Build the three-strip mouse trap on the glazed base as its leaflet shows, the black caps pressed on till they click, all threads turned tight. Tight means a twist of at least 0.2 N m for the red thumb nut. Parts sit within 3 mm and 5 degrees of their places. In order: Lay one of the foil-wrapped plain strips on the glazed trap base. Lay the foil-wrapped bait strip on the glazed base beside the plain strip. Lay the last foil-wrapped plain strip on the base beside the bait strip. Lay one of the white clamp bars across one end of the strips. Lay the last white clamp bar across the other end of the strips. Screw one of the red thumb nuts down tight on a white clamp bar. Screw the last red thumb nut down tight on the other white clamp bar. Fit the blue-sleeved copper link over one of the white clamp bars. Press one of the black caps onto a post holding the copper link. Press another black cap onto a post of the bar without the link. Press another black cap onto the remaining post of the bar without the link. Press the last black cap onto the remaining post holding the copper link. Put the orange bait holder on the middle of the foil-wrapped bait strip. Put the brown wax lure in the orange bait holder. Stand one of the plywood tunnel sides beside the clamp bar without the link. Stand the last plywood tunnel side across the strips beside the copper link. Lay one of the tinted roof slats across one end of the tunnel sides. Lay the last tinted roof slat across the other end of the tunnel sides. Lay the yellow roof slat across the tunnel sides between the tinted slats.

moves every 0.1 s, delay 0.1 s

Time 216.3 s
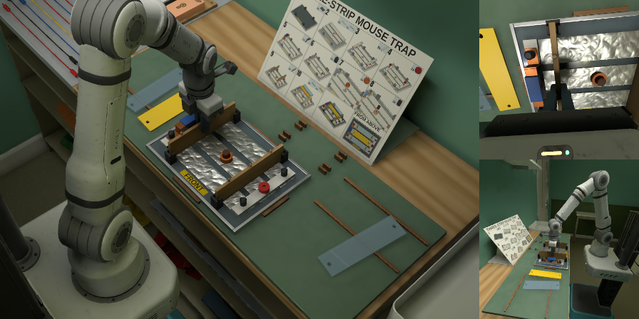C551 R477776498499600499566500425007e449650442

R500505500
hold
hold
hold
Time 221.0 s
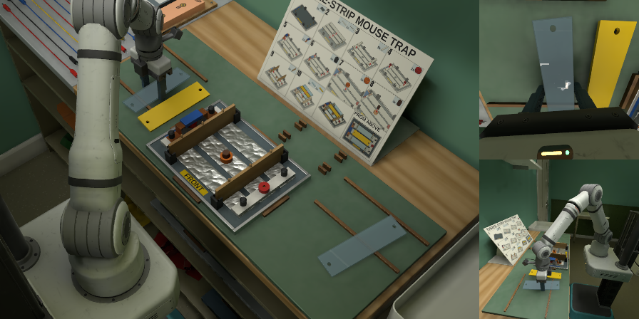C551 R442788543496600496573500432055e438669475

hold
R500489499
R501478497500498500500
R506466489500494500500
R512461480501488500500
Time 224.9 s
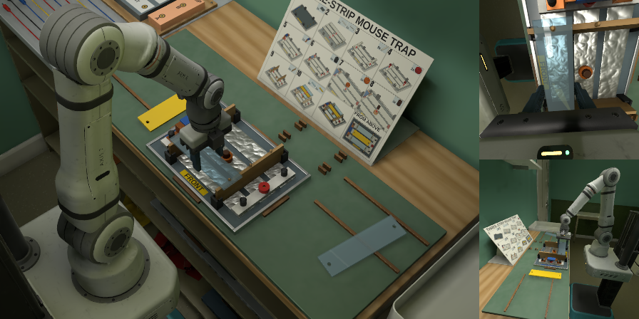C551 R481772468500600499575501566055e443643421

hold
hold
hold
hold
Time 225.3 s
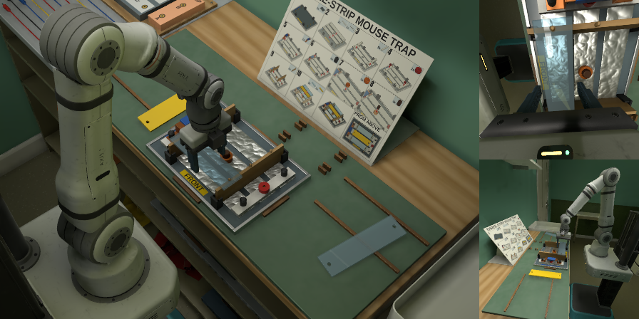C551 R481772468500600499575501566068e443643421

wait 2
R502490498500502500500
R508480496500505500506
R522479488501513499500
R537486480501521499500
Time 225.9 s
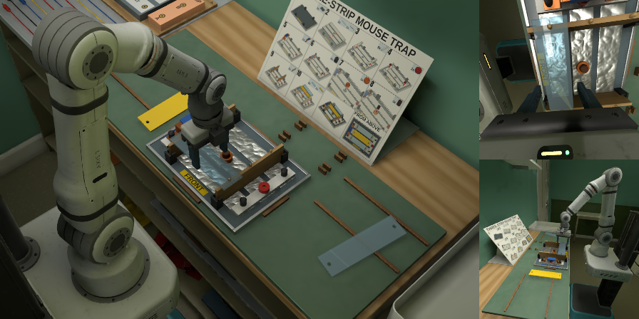C551 R483766467500600500578500562069e441643418

R545496474501527500500
R548503472500529500500
R549507471500530499500
R549509472501530499500
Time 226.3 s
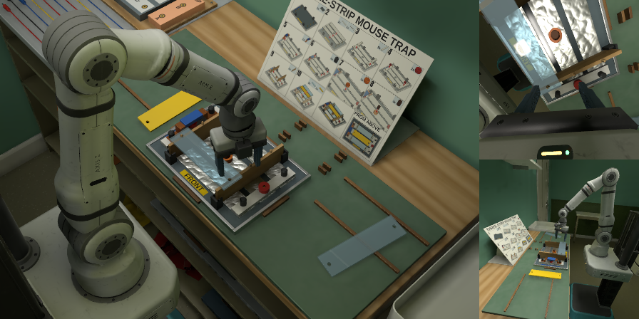C551 R502765456500600501596500528074e445643416

R549510471501530499500
R549510471501530499500
R549510472501530499500
R549510472501530499500
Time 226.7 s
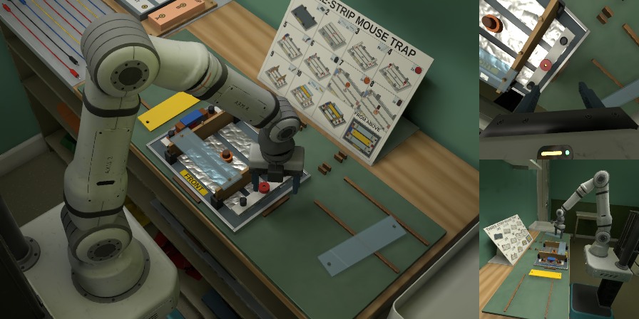C551 R521769444501600503599499485074e457646417

R549511471501530499500
R549511471501530500500
R549510472501530500500
R548510472501529500500
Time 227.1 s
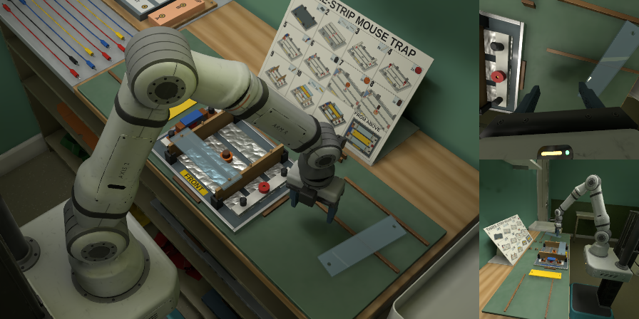C551 R541773432503600504584500445074e472650416

R546511473502528499500
R543513475502526499500
R532513482501520500500
R519513489500512500500
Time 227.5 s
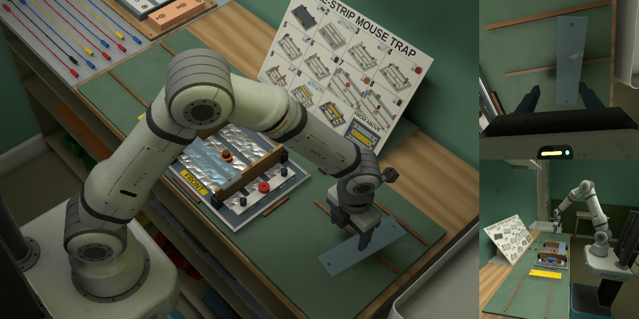C551 R559778421504600505557502418074e486658412

R508508495500506499500
hold
hold
hold
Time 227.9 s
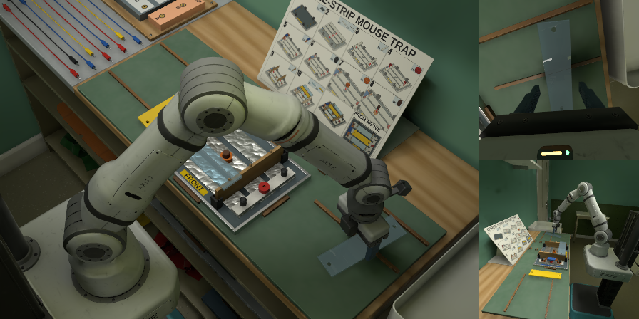C551 R563780419505600505550502413074e491661411

R500509500
R500517500
R500519500
R499515500
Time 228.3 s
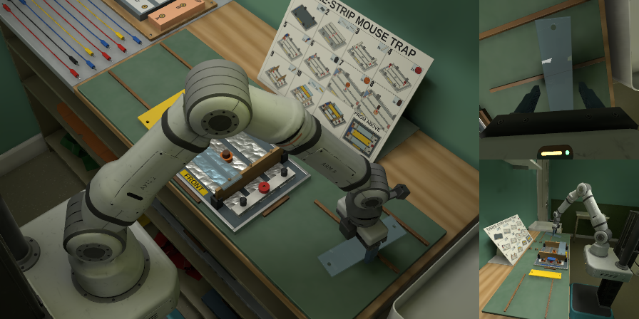C551 R563785419505600505550502413074e492662411

R499508500
hold
hold
R500500499500500500470
hold
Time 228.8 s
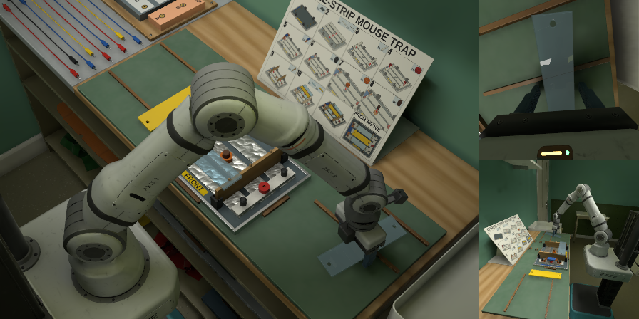C551 R562788419505600505550502413074e494664412

R500500500
hold
hold
hold
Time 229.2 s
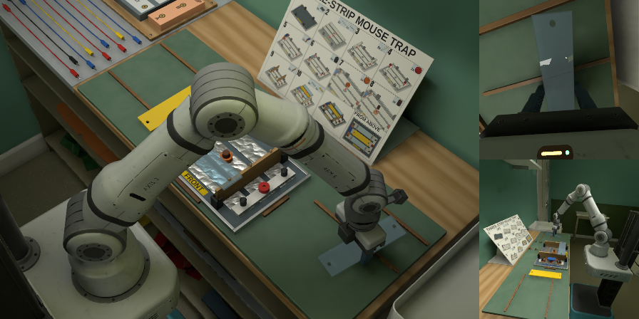C551 R562788419505600505550502413056e495664411

hold
hold
R499489500
R498477502500501500500
R491466511500506500500
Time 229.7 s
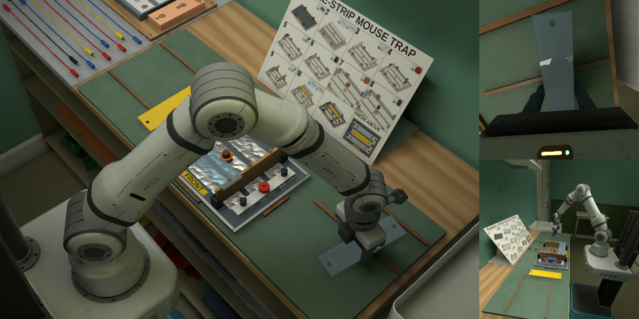C551 R562787419505600505550502413055e494663411

R483462521500511501500
R475466530500515502500
R469474535501518502500
R467483539501521502500
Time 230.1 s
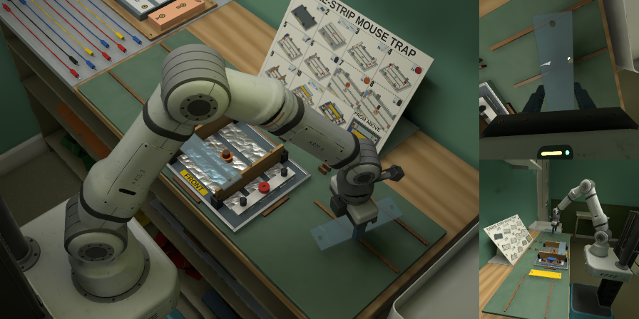C551 R556772427505600504537502407055e482656414

R465488541501522502500
R464492542500522502500
R464494542500522502500
R464496542501522502500
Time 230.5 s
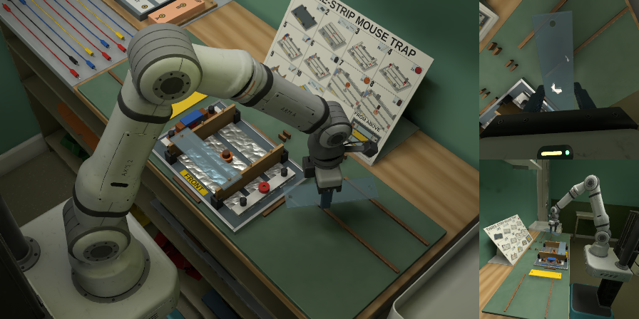C551 R542767444504600503507502400055e471651420

R464497542501522502500
R464497542501522502500
R464497543500522502500
R465497543500522502500
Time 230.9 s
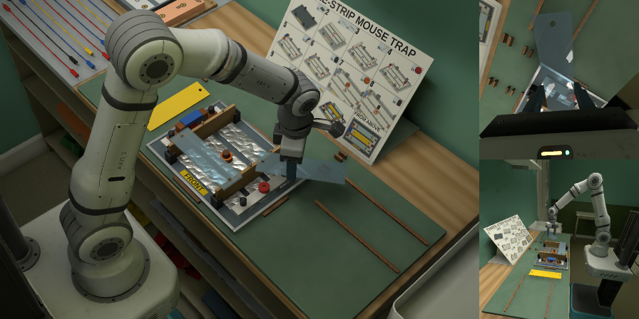C551 R528765462502600502475502403055e464649425

R465497543500522501500
R464497542500522501500
R464497542500522501500
R467499540501521501500
